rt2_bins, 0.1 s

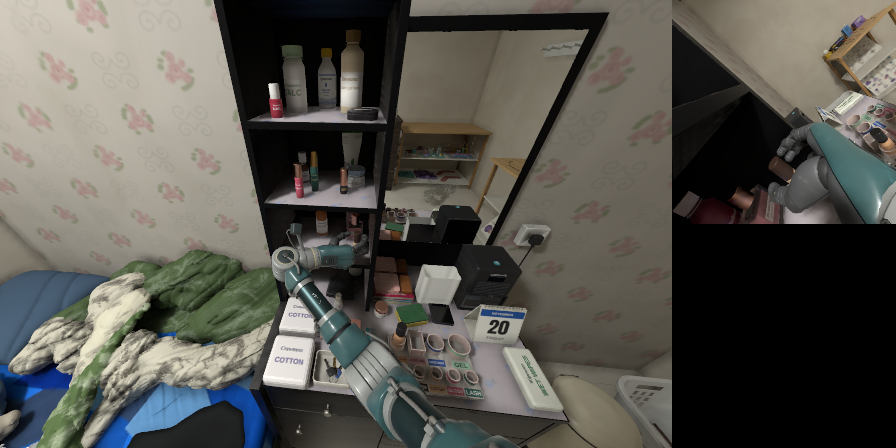R 645 -220 563, 70 -71 -8, -71 -70 1, 38, tips 15 21 124, 24 73 125, 6 73 125, -10 40 66, -22 39 60. Base. Head -15 34. Camera 140 -25 977, 80 -21 -56, -26 -97 0

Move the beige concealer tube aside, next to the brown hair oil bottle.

0 128 128 128 128 128 128 169 128 132 128 128 125 128 128 125 128 128 128 128 128 128 128 128 128 128 128 128
